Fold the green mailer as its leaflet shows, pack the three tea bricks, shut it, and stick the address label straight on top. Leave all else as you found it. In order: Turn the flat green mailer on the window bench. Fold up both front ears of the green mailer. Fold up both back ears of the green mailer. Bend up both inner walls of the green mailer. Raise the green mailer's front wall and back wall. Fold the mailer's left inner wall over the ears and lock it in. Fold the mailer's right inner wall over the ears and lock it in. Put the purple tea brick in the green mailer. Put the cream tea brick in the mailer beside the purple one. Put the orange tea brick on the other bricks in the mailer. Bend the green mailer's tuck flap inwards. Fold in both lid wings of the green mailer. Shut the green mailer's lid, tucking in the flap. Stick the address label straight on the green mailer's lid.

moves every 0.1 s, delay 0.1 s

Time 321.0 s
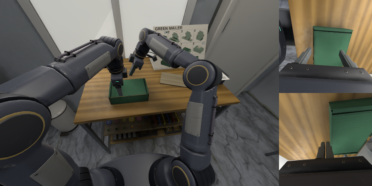C549 R490600377458591496512501401011e553554312 L474598347501599514487486598085e450535264

R554491498508502496500 L456485512495501488460
R557496494510502496500 L455488512496501487460
R558498493510502496500 L458490512496501488460
R555498494509502496500 L475494507498500493470
R557498494509503496500 L491498502499500498500
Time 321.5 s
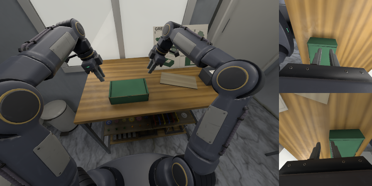C549 R519595377463593510510515402030e567546297 L451590354524597504487499599016e440539273

R558497493510503496500 L500499499
R556497493510502496500
R555498494509502496500
R555497494509502496500
R557497493510502496500
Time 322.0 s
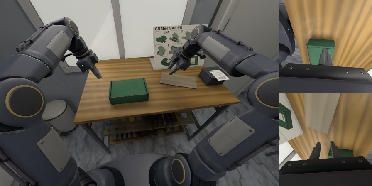C549 R549594373471591528507532405030e576541279 L449589355526597503488500599000e439540275

R556497493510502496500
R555497494509503496500
R556497494509503496500
R557499493509502496500
R556500493510502496500
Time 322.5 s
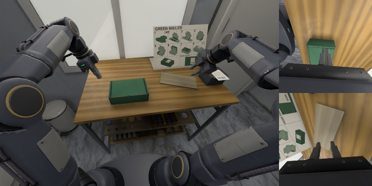C549 R580592370479587545506548412030e578539266 L449589355526597503488500599000e439540275

R555502493510503496500
R556504493510503496500
R555507493509502496500
R555508493509502496500
R554508493510502496500
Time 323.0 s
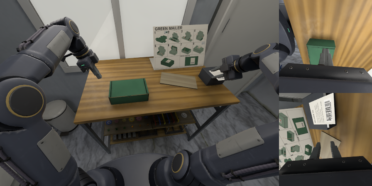C549 R611595367487578561506562422030e578539264 L449589355526597503487500599000e439540275

R551508494509502496500
R532505495506502497500
R511501498
hold
hold
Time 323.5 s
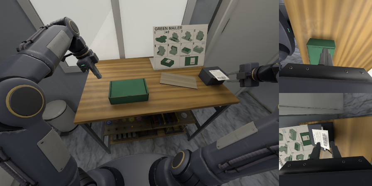C549 R631598364493570571507571430030e582541268 L449589355526597503487500599000e439540275

hold
hold
R498498499
R497498499
hold
hold
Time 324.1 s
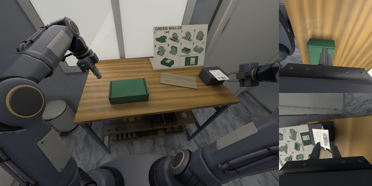C549 R631598364493571571507571430030e581541268 L449589355526597503487500599000e439540275

hold
R500506504500497500500
R500513510500495501500
R500515512
R499511510500499500478
R498503507500500499500
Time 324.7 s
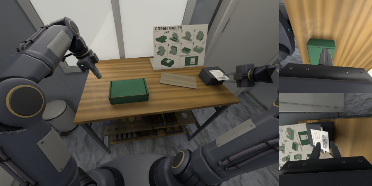C549 R631603368489571570510571430030e584543272 L449589355525597503487500599000e439540275

R498496504
R499492502
R499491503
R498495505500500500494
hold
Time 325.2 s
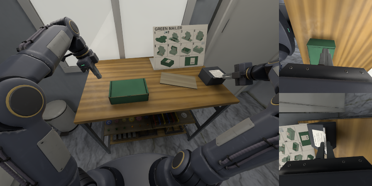C549 R631601371490571570510571430006e585543274 L449589355526597503487500599000e439540275

hold
hold
R499497499
R499493499
R500488500
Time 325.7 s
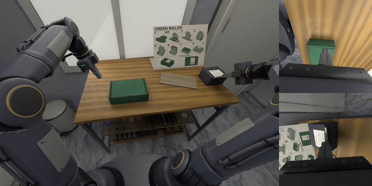C549 R630601371490571570510570430000e585543273 L449589355525597503487500599000e439540275

R499484502
R499483502
R499481501
R499472499
R500458496
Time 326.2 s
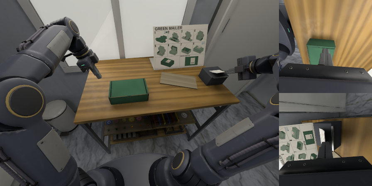C549 R630593372490571570510570430000e584543273 L449589355525597503487500599000e439540275

R500459495
R500479496
hold
hold
hold
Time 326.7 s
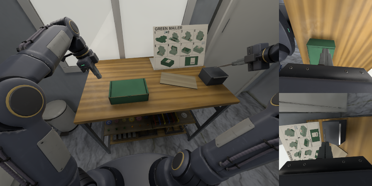C549 R631579371490571570510570430000e583543273 L449589355526597503487500599000e439540275

hold
R476499502
R453500505
R443500505
R444501504
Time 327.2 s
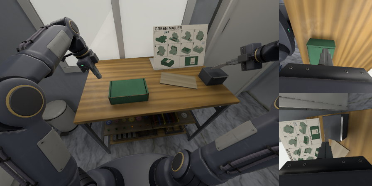C549 R621580373490571570510571430000e580540268 L449589355525597503488500599000e439540275

R444501504
R444501502
R445501500
R445500499
R445500498
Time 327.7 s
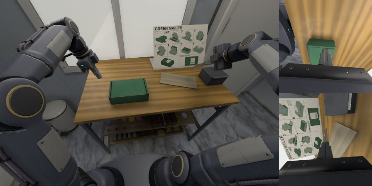C549 R591581375490571570510571430000e576538258 L449589355525597503487500599000e439540275

R444501497
R445501495
R444501494
R445501493500501501500
R445501491
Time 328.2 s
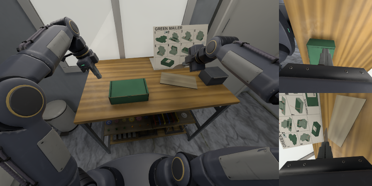C549 R561582374490571570510571430000e576538255 L449589355526597503487500599000e439540275

R446501489
R446501488500500500500
R447501487
R447502486 L503500500500500499500
R448502485 L522504506501500494500e506501504
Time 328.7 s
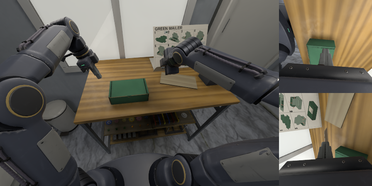C549 R531583368491571570510571430000e577538260 L449589355526597503487500599000e439540275

R447501483 L543509512502500488500e509502508
R448501482 L553512514502500485500
R448501481 L551511513502500486500
R450501480 L530506508502499491500
R453501480 L510501502
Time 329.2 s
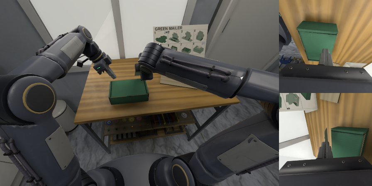C549 R503584359491571570510571430000e572538273 L470594361544590505488500599000e443541279

R471501487 L500498499500500499500
R489500495
hold
hold
R501499499
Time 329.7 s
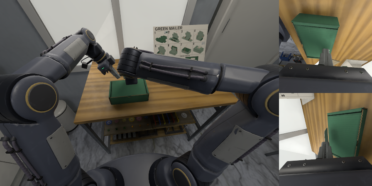C549 R490584354491571570510571430000e566539281 L472595361547588506487500599000e443541280

hold
R501500499
R502500499
hold
hold
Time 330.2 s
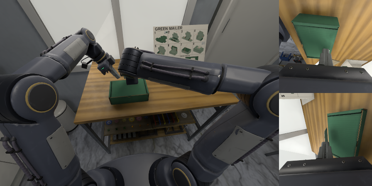C549 R490584354490571570510571430000e567539280 L472595361547588506487500599000e443541280

hold
R501512498500501500500
R502523497
R503522493
R503516488 L503501499
R502513487 L516505500
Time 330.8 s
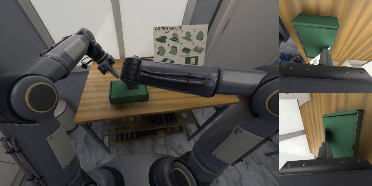C549 R491592353491571570509571430000e567539280 L472595361547588506487500599000e443541279

R501514489 L530509502
R502516491 L536512503
R501516493e501502504 L535514503
R500515495 L528515502
R501513496 L519517502
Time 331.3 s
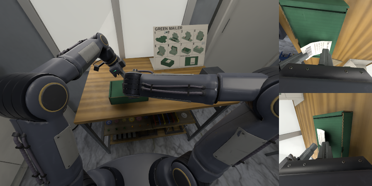C549 R492600348491571570509571430000e567538279 L487600363547588506487500599000e448542282

R500507497 L509514500
R500502498500500500514 L503511499e505500501
L500507499
hold
L500506499
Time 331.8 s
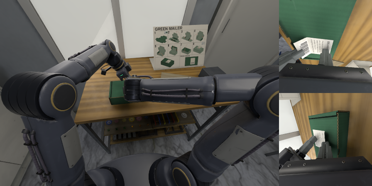C549 R492604347491571570509571430004e567539281 L492606364547588507487500599000e451543283

hold
R500496497
R500493494
R501493488
R504493483
